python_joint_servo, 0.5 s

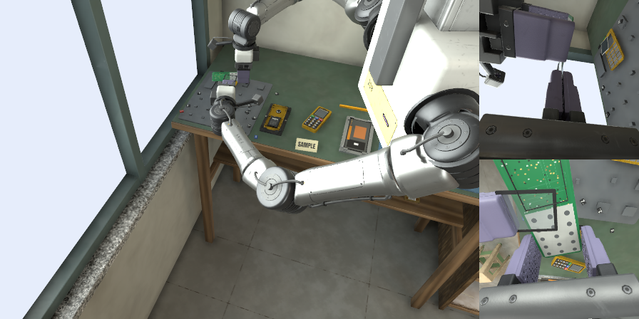R joints 45 79 -59 124 76 -82 -133, 373 -389 1046, 0 2 -100, -5 -100 -2, 52. L joints 45 -13 -75 60 -48 29 -3, 423 -342 1038, -11 -99 -2, 0 2 -100, 0. Torso joints 468. Base. Camera 433 661 1787, -3 -67 -74, -100 4 1
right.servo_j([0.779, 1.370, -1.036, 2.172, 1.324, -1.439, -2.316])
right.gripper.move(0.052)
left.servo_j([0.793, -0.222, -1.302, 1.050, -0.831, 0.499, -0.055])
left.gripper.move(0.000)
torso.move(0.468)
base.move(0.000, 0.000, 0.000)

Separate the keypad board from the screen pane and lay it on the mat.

right.servo_j([0.782, 1.348, -1.038, 2.179, 1.296, -1.464, -2.256])
right.gripper.move(0.038)
left.servo_j([0.793, -0.205, -1.303, 1.068, -0.830, 0.497, -0.049])
